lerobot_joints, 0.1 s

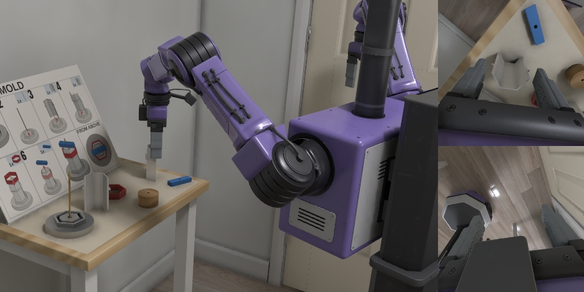R joints 152 6 -53 81 47 -93 -28, 416 -569 214, 0 0 -100, 0 -100 0, 94. L joints 130 4 32 70 -5 -82 104, 592 102 85, 0 0 -100, -77 64 0, 75. Torso joints 586. Base. Camera -564 1093 648, 64 -69 -34, -71 -70 6
{"right_j1.pos": 152.1, "right_j2.pos": 6.1, "right_j3.pos": -53.3, "right_j4.pos": 80.9, "right_j5.pos": 46.8, "right_j6.pos": -93.0, "right_j7.pos": -27.6, "right_grip.pos": 100, "left_j1.pos": 130.3, "left_j2.pos": 4.3, "left_j3.pos": 32.0, "left_j4.pos": 69.7, "left_j5.pos": -5.1, "left_j6.pos": -81.6, "left_j7.pos": 103.7, "left_grip.pos": 80, "t1.pos": 586.2, "forward.pos": 0.0, "left.pos": 0.0, "turn_left.pos": 0.0}

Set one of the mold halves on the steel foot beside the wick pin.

{"right_j1.pos": 152.1, "right_j2.pos": 6.1, "right_j3.pos": -53.3, "right_j4.pos": 80.9, "right_j5.pos": 46.8, "right_j6.pos": -93.0, "right_j7.pos": -27.6, "right_grip.pos": 100, "left_j1.pos": 130.2, "left_j2.pos": 4.3, "left_j3.pos": 32.0, "left_j4.pos": 69.7, "left_j5.pos": -5.0, "left_j6.pos": -81.6, "left_j7.pos": 103.7, "left_grip.pos": 55, "t1.pos": 586.2, "forward.pos": 0.1, "left.pos": 0.0, "turn_left.pos": 0.0}
